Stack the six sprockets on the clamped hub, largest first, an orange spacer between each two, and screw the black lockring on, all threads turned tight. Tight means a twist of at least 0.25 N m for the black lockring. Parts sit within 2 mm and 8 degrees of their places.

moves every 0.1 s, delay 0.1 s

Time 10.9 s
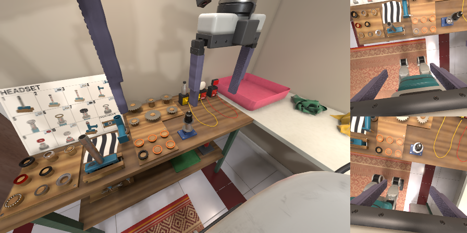C540 R525544321500600500589500546128e594487292 L464526276500600500589500546128e415474221

hold
B505500504
B517500513
B533501525
B546501535
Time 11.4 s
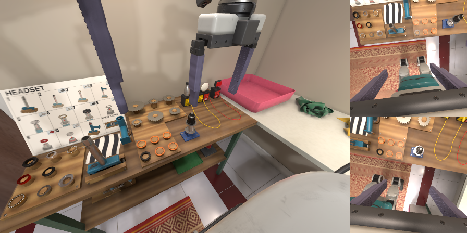C540 R525544321500600500589500546128e596488289 L464526276500600501589500546128e416474220

B553502539
R499500501 B552502539
B545502534
B532501525
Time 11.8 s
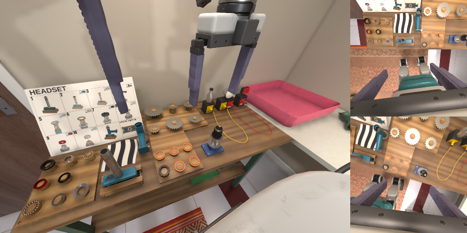C540 R525544321500600500589500546128e596487289 L464527276500600500589500546128e416474220

B515500512
hold
R503499497
hold
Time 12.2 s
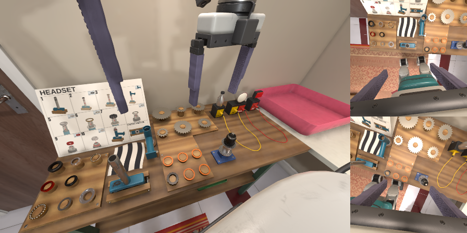C540 R526544321500600500589500546128e594487293 L464526276500600500589500546128e414475222

R499501501
hold
hold
hold
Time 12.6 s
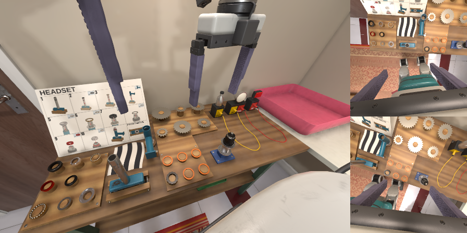C540 R525544321500600500589500546128e594487292 L464526276500600500589500546128e415474221

hold
R500500500500502501500
R499500499499504503500
R499499499499506504500e505501495
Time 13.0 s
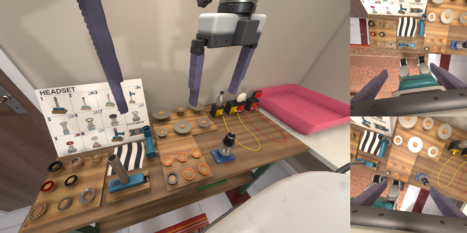C540 R525544321498600500590502543128e595488292 L464526276500600500589500546128e415474221

R498499499499508505500
R496498499498510507500e509501492
R496498499497512509500e512502490
R495497499496514511500e514504489
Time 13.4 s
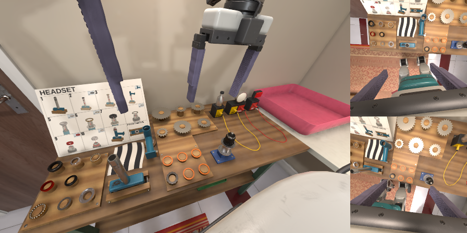C540 R524543320487599498595513529128e599488289 L464526276500600500589500546128e415474221

R493495499496516513500e516506489
R492493500495518514500e517507488
R491492500493520516500e518509487
R489489501491522518500e518512486
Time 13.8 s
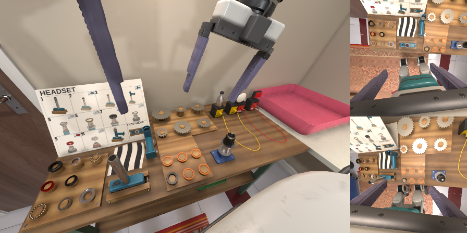C540 R520540320462592496592538497128e606492283 L464527276500600500589500546128e414474221

R488486502489523519500e519514487
R487483503487523521500e519516487
R487479505485523523500e519517487
R487476506482524524500e519520489
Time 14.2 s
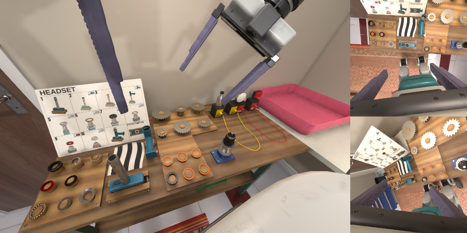C540 R514531322433574497567560456128e615499277 L464526276500600500589500546128e415475221

R487473508480523525500e518523491
R489470510477522526500e517525492
R491467512474521527500e515527495
R493465513471519528500
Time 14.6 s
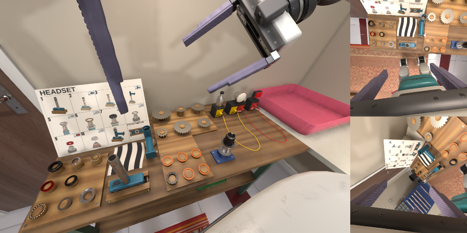C540 R510518326409541502522554419128e622509274 L464527276500600500589500546128e414474221

R495464515469517529500
R497465517467515529500e509529502
R498467519465512528500e507530506
R499470521462509528500e504529509
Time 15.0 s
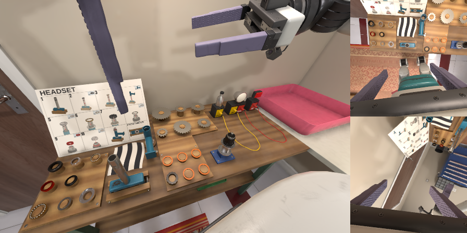C540 R509505333401507510491514401128e626522275 L464527276500600500589500546128e414474221

R499474522461507527500e501526511
R498479522460504526500e500526513
R496485522459501524500e497522516
R493491522459499522500e495518518
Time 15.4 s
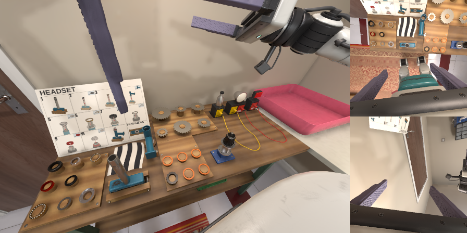C540 R508495343405478522491451414128e626533281 L464526276500600500589500546128e414474221

R489497522459498520500e494514518
R485503519459497518500e492511519
R481509517460497515500
R478514514461496513500
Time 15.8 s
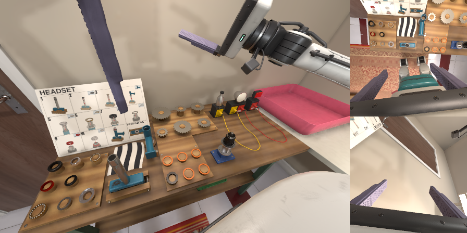C540 R501496351411471535514410459128e622538289 L464526276500600500589500546128e415474221

R476518511462496511500e488501519 Le500499500
R474523508463496508500e487496518
R472528505460497506500e487491518 Le499499500
R473533502464499503500e487491516
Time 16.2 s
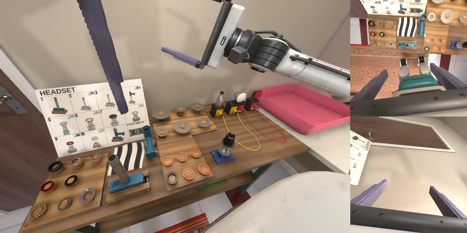C540 R490506355412481544528405515128e617537297 L464527276500600500589500546128e415474221

R478534500468500501500e488490513
R481534499470501500500e490487511
R485534497473503499500e490484509
R489534496475505498500e490485508
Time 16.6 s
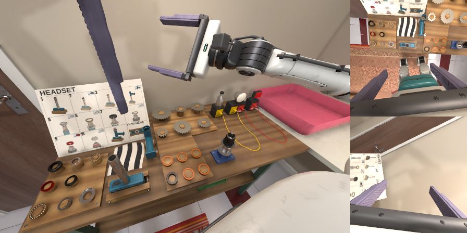C540 R481522354414505550530424558128e612532302 L464527276500600500589500546128e415475221

R493533496477505497500e490487507
R496532497480506496500e493485505
R500530498482507496500e492486504
R502527497484507496500e494485502
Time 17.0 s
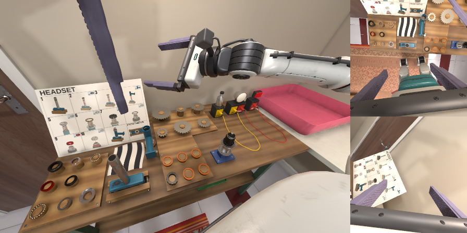C540 R480536353420525554533443575128e609526305 L464526276500600500589500546128e415474221

R504525497486506496500e495487501
R506521499489506496500e497489500
R506518499491506496500e497489500
R506514499492506497500e496490500
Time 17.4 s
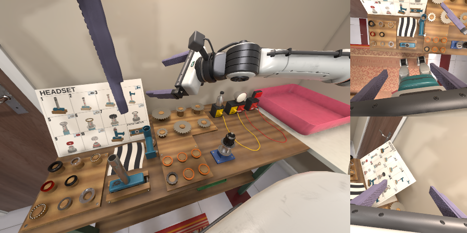C540 R483544352426538556537453580128e607521305 L464526276500600500589500546128e415474221

R505511499494505498500e498494500
R504508500496503498500e498496500
R503505500e499496499
R501502500499501500500e500498500
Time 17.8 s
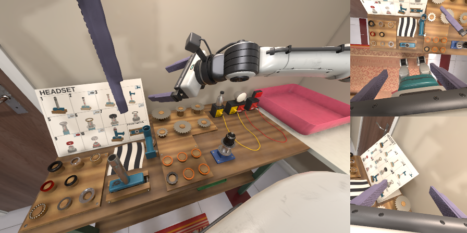C540 R484547352429542557540457581128e607519304 L464526276500600500589500546128e415474221

Re499500501
hold
hold
R499503503498500498500 L494500497
R499507506496501496500 L487500493
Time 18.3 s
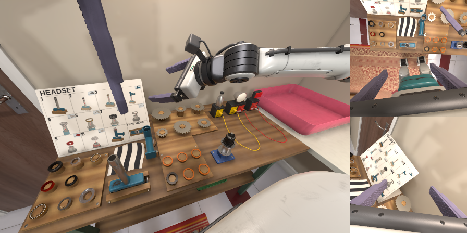C540 R484548352430543557540458581128e606518305 L464527276500600500589500546128e414475221

R497513512493502494500 L478500489
R496519517490503492500 L472500486
R496523520488504490500 L469500484e479507478
R497524521487505489500 L468500483e480508477
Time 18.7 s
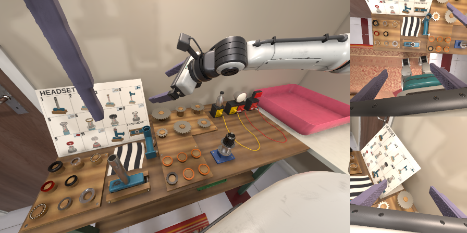C540 R483554358437556553539464585128e598512309 L454527270500600500589499546128e405478213

R497523521486505488500 L468500483e480510479
R496523521486504488500 L470500485e481511481
R496523521486504489500 L476500488e486509486
R497524521486505489500 L484500492e491506490
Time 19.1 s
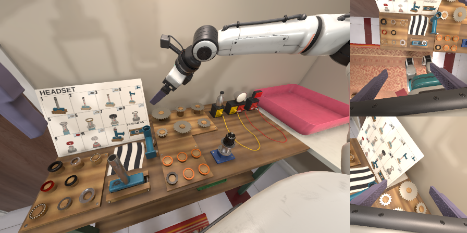C540 R482565367452577543539475589128e583507315 L441526263501600501589499546128e397482205

R497523520487505489500 L492500496
R496523520487505489500
R497523521487505489500
R497525521487504489500
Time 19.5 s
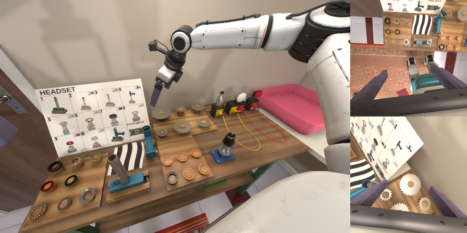C540 R480576377471592525543489590128e564509322 L437527262500600500589500546128e396483204

R497529519488504490500
R497533518489504490500
R498538515491504492500
R499542511494503495500e465529501
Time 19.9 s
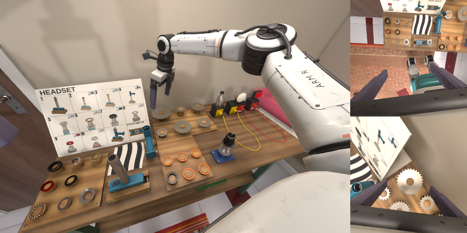C540 R478589384484598510545498589128e541521325 L438527262500600500589500546128e396482204

R501536508498502497500
R500523504
R500511502
R500504501
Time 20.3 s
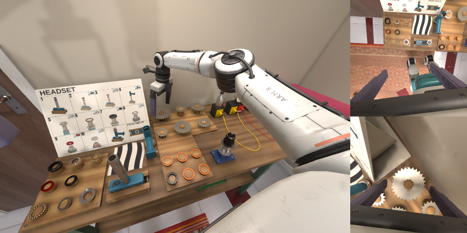C540 R478602386488599507547500588128e536528325 L438527262500600500589500546128e396483204

hold
hold
hold
hold
R500505500
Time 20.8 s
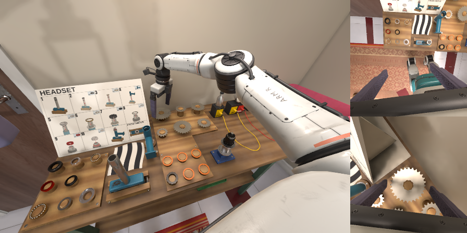C540 R478603386488599507548499588128e536528326 L438527262500600500589500546128e396483204

R500511500
R500514500
R500512500
R501507500
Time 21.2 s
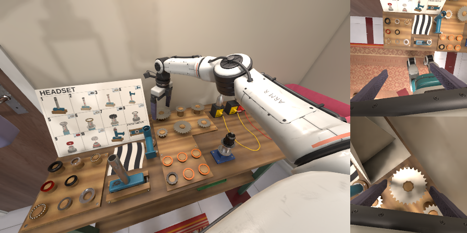C540 R478608386488599507548499588128e536531326 L438527262500600500589500546128e396483204

hold
R500500500
R500500500500500500481
R500500500
hold
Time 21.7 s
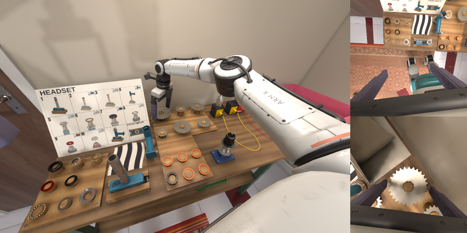C540 R478608386488599507548499588125e536531326 L438527262500600500589500546128e396483204

hold
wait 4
R500494500
R500487500
R500476500
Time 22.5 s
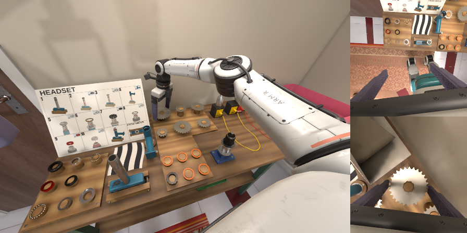C540 R478607386488599507548499588118e536530326 L438527262500600500589500546128e396483204

R501466499
R506458495e510474497
R513458489e522469497
R525467480e541469497
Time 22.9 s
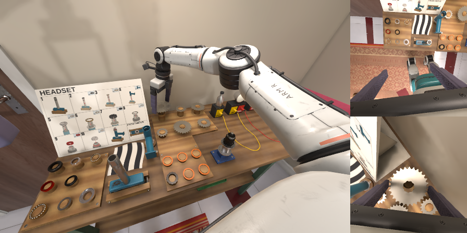C540 R480592384488599507548499588118e542519325 L438527262500600500589500546128e396482204

R535480472e555474496
R540490467e559481493
R541494466e556487490
R540495467e552492487
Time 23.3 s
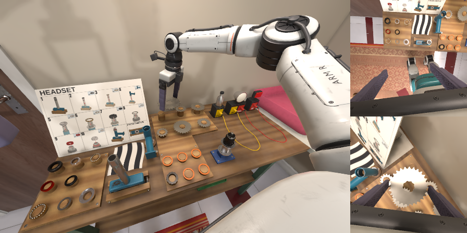C540 R495584372488599508548499588118e566510322 L438527262500600500589500546128e396483204

R540496467e551501487
R541496466e551509486
R541496467e549510482
R541496467e546511479
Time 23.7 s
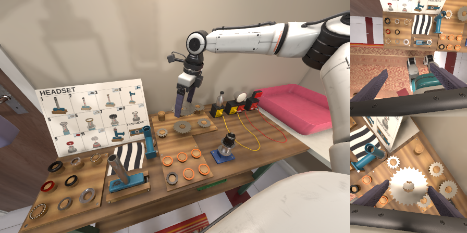C540 R515582356488599508548499588118e589512315 L438527262500600500589500546128e396483204

R541496467e544514477
R541496467e542518475
R541496467
R541495467
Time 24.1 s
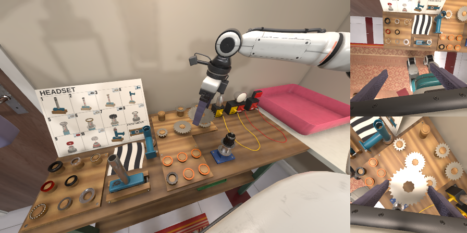C540 R530580343488599508548499588118e608521304 L438527262500600500589500546128e396483204

R541495467
R540497469
R536500472
R526509480
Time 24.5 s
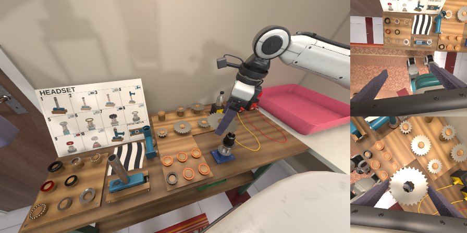C540 R547578330487599508548499588118e621537291 L438527262500600500589500546128e396483204

R515517488
R507518495
R503514499
R501508500
